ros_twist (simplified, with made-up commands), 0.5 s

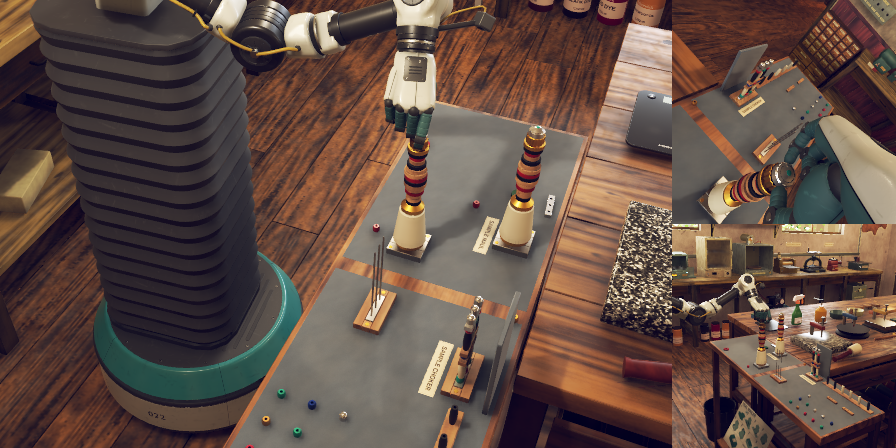R 596 -263 1099, 0 0 -100, 18 -98 0, 16, tips 18 25 107, 18 67 108, 6 45 63, -10 43 56, -22 42 51. Base. Camera 778 -1330 1895, -21 71 -67, 96 29 1

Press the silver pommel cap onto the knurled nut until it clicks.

twist: {linear: {x: 0.002, y: 0.000, z: 0.014}, angular: {x: 0.00, y: 0.00, z: 0.00}}
gripper: {position: 0.019}
thumb: {thumb_x: 0.001, thumb_y: 0.001, thumb_z: -0.003}
index: {index_x: -0.002, index_y: 0.002, index_z: 0.000}
middle: {middle_x: 0.000, middle_y: 0.000, middle_z: 0.018}
ring: {ring_x: 0.000, ring_y: -0.006, ring_z: 0.015}
little: {little_x: -0.001, little_y: -0.004, little_z: 0.009}
cmd_vel: {linear: {x: 0.000, y: 0.000}, angular: {z: 0.000}}
